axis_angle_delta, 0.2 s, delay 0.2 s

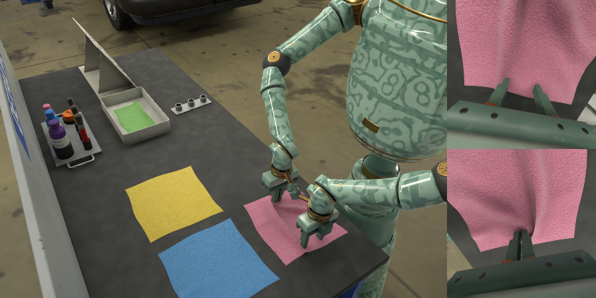R 408 -70 18, 0 0 -100, 100 -1 0, 5. L 413 114 17, -1 1 -100, -100 1 1, 50. Base. Camera 941 511 885, -37 -66 -65, -87 49 0

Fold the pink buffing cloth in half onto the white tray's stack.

right position: 0.0 -0.1 -0.2; rotation: -0.97 0.21 -0.15 0.2; gripper: 0.6
left position: 0.0 -0.1 -0.6
base: 0.0 0.0 0.0
